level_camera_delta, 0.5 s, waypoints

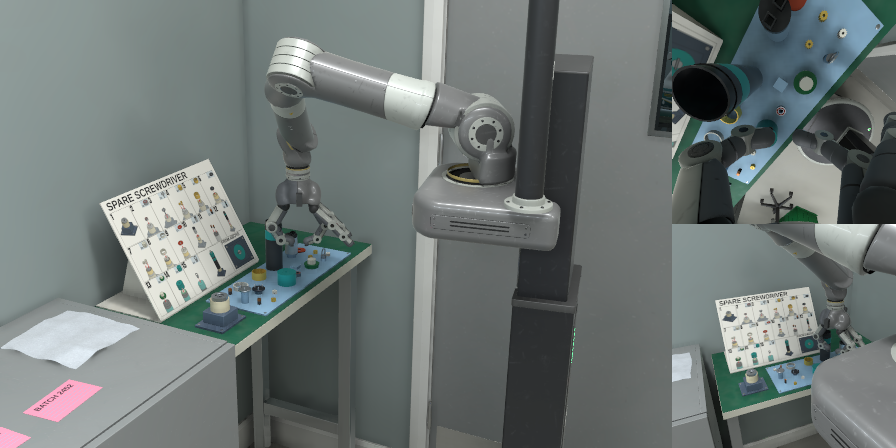R -92 813 2117, 0 100 -1, 100 0 8, 20, tips 0 -23 158, 30 125 157, 0 21 160, -30 125 157. Base. Camera 899, 0 34 94, 100 0 0

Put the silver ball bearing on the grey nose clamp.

R494579500500500500499t500500500i500500500m500500500r500500500 B500500500
